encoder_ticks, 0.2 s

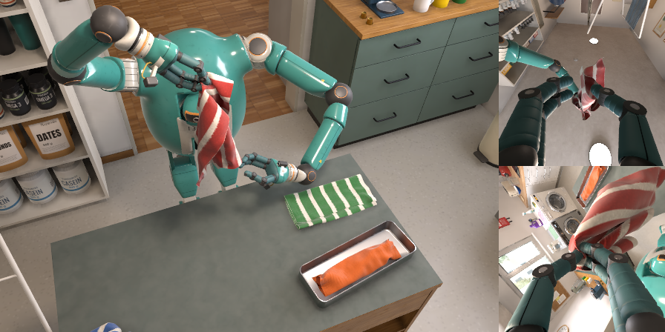R joints 135 59 -74 60 -39 86 -5, 463 -66 1463, 20 72 -67, -50 -51 -70, 0, tips 0 -6 146, 12 5 148, -12 5 147. L joints 65 57 -82 93 39 65 -52, 437 44 1083, -1 -88 48, 100 -2 -1, 26, tips 0 22 145, 12 -21 147, -12 -21 146. Torso joints 484. Base. Camera 1264 -240 2101, -62 22 -76, 34 94 -1
3583,2719,1203,2726,1607,3030,1989,0,0,-6,146,12,5,148,-12,5,147,2791,2695,1111,3110,2488,2785,1453,26,0,22,145,12,-21,147,-12,-21,146,484,0,0,2048

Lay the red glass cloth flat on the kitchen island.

3577,2685,1223,2649,1624,3079,1920,0,0,22,129,12,-20,134,-12,-18,135,2773,2665,1128,3102,2499,2800,1432,26,0,22,145,12,-21,147,-12,-21,146,484,0,0,2048
